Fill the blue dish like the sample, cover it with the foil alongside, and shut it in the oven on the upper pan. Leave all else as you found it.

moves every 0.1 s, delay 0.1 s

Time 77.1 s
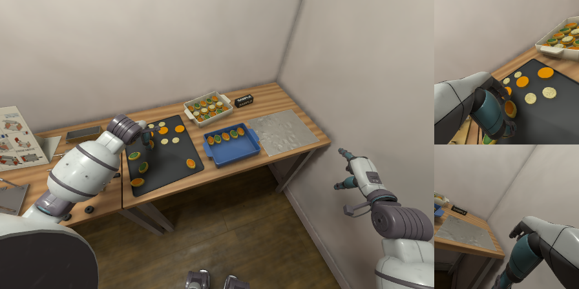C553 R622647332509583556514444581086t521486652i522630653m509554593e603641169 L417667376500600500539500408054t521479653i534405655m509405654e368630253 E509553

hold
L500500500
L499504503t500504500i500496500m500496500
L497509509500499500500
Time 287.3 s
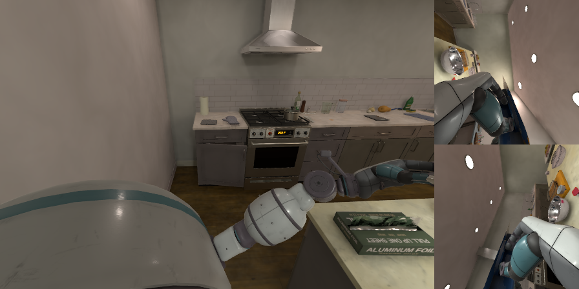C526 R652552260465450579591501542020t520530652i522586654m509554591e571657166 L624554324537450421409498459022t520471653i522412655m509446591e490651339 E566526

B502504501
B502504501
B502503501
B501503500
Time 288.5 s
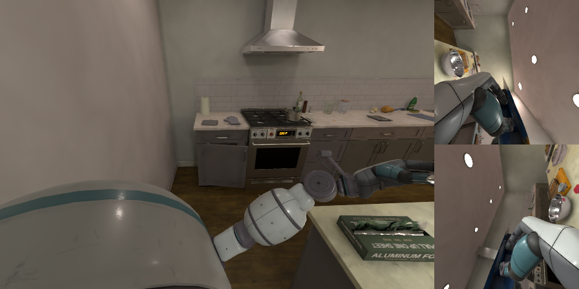C526 R652552260465450579591502542020t520530652i522586654m509554591e571657166 L624554324537450421409498459022t520471653i522412655m509446591e490651339 E566526

hold
B501502501
B502504501
B503506501
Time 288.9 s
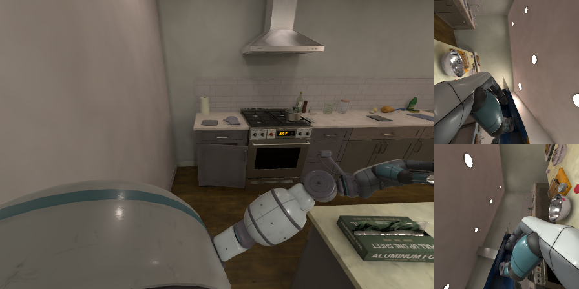C526 R652552260465450579591502542020t520530652i522586654m509554591e571657166 L624554324537450421409498459022t520471653i522412655m509446591e490651339 E566526

B503505501
hold
B500501500
B500502500
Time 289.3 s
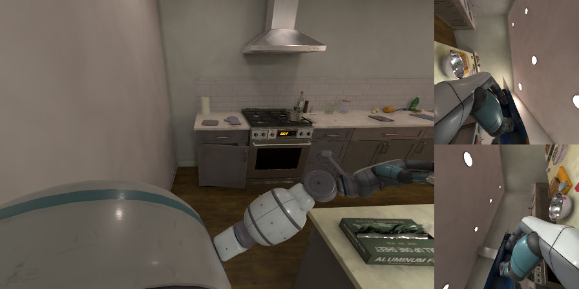C526 R652552260465450579591502542020t520530652i522586654m509554591e571657165 L624554324537450422409498459022t520471653i522412655m509446591e490651338 E566526

B501502500
B502503501
B502504501
B503506501
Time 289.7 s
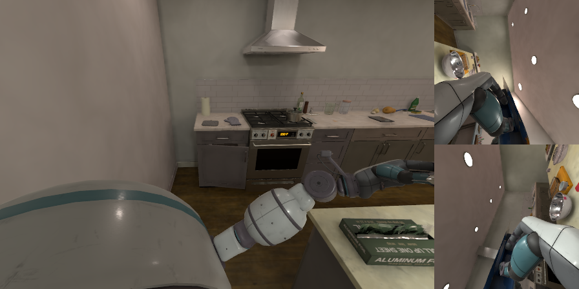C525 R652552260465450579591501542020t520530652i522586654m509554591e571657167 L624554324537450421409498459022t520471653i522412655m509446591e491651339 E566526

B503506501
B504507501
B504507501
B504508501
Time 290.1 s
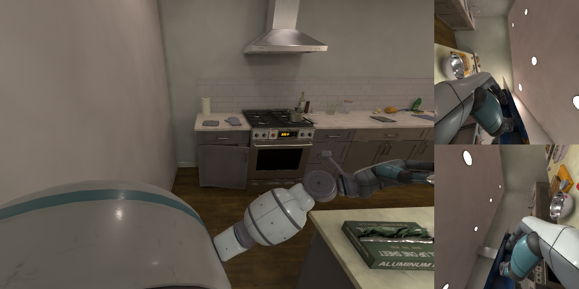C526 R652552260465450579591501542020t520530652i522586654m509554591e571657166 L624554324537450421409498459022t520471653i522412655m509446591e490651339 E566526

B504508502
B505509502
B505509502
B505510501
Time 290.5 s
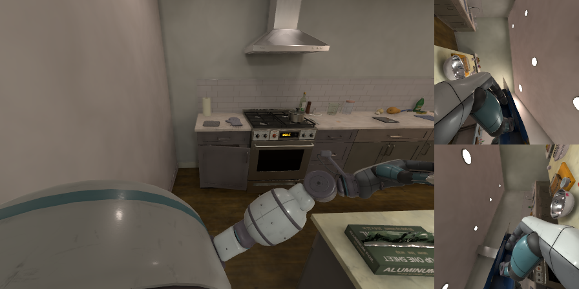C526 R652552260465450579591502542020t520530652i522586654m509554591e571657166 L624554324537450421409498459022t520471653i522412655m509446591e490651339 E566526

B505510502
B505510502
B505510502
B505510501
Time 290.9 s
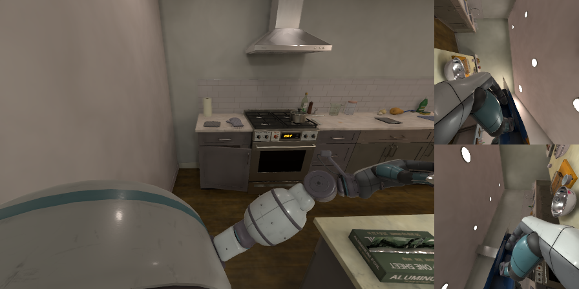C526 R652552260465450579591502542020t520530652i522586654m509554591e571657166 L624554324537450421409498459022t520471653i522412655m509446591e490651339 E566526

B505509502
B505509502
B504509502
B504509501
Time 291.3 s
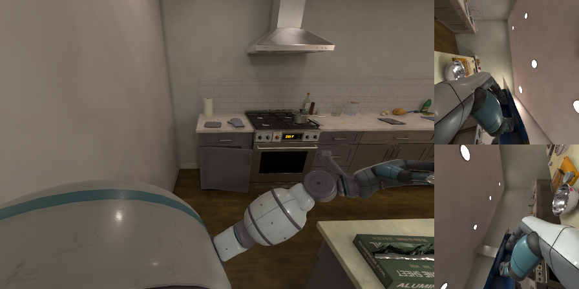C526 R652552260465450579591502542020t520530652i522586654m509554591e571657166 L624554324537450421409498459022t520471653i522412655m509446591e490651339 E566526

B504508501
B504507501
B504506501
B503506501
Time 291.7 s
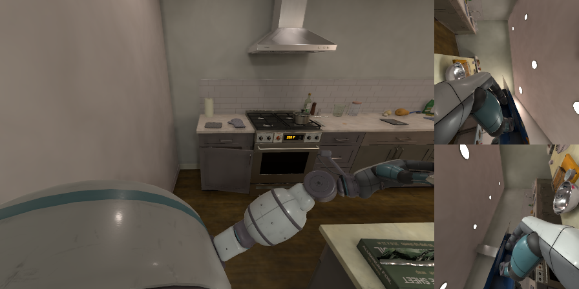C526 R652552260465450579591501542020t520530652i522586654m509554591e571657166 L624554324537450422409498459022t520471653i522412655m509446591e490651339 E566526

B502505501
B502504501
B502503501
B501502501
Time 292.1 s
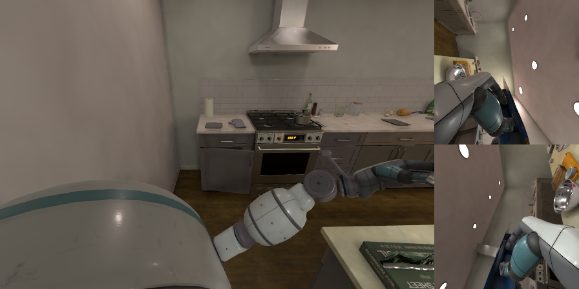C526 R652552260465450579591502542020t520530652i522586654m509554591e571657166 L624554324537450421409498459022t520471653i522412655m509446591e490651339 E566526

B501501500
hold
hold
B500501500
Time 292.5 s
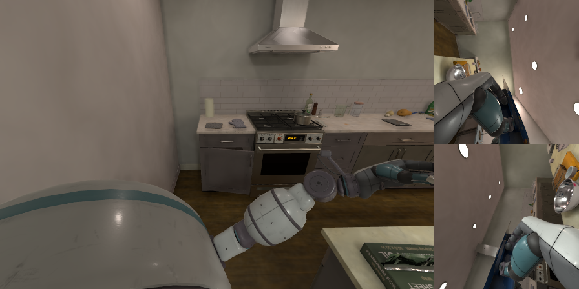C526 R652552260465450579591502542020t520530652i522586654m509554591e571657166 L624554324537450421409498459022t520471653i522412655m509446591e490651339 E566526

hold
B500502501
hold
B501502500
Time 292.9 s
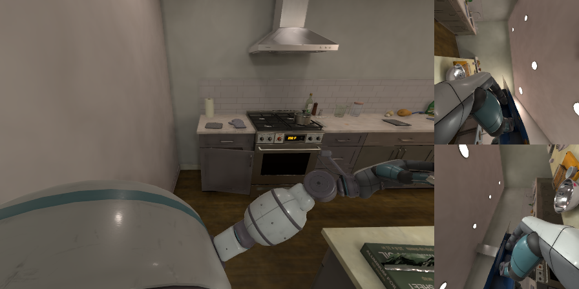C526 R652552260465450579591502542020t520530652i522586654m509554591e571657166 L624554324537450421409498459022t520471653i522412655m509446591e490651339 E566526

B502502500
B502503500
B502503501
B501503501
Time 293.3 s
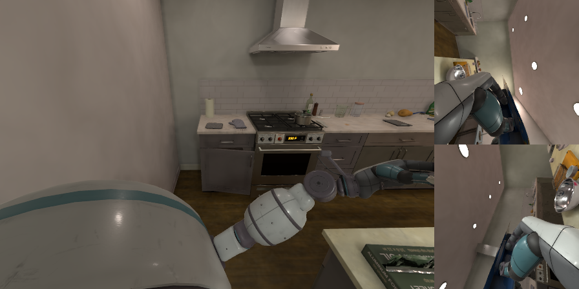C526 R652552260465450579591502542020t520530652i522586654m509554591e571657167 L624554324537450421409498459022t520471653i522412655m509446591e490651339 E566526

B501503501
B502504500
B502504500
B502504501
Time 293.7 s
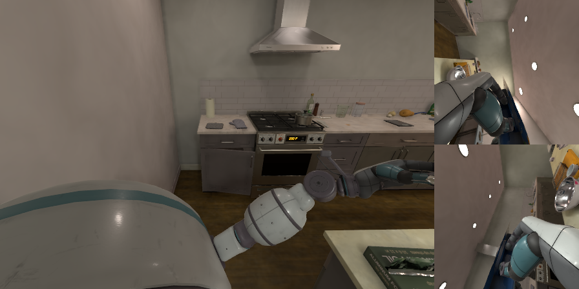C526 R652552260465450579591501542020t520530652i522586654m509554591e571657166 L624554324537450421409498459022t520471653i522412655m509446591e490651339 E566526

B502504501
B503504501
B503505501
B502505501
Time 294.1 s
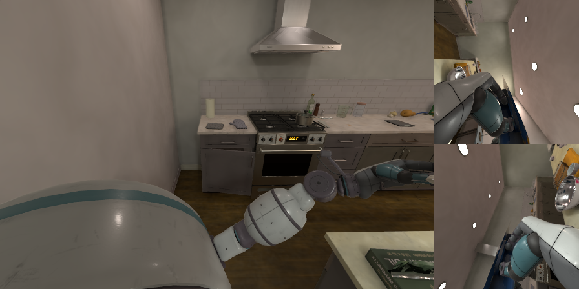C526 R652552260465450579591502542020t520530652i522586654m509554591e571657166 L624554324537450421409498459022t520471653i522412655m509446591e490651339 E566526

B502505501
B503505501
B503505501
B502505501
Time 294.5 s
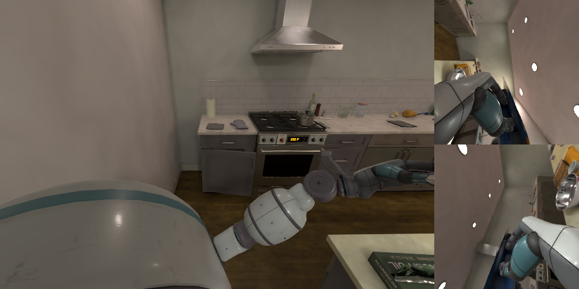C526 R652552260465450579591501542020t520530652i522586654m509554591e571657166 L624554324537450421409498459022t520471653i522412655m509446591e490651339 E566526

B502505501
B503505501
B503505501
B503505501
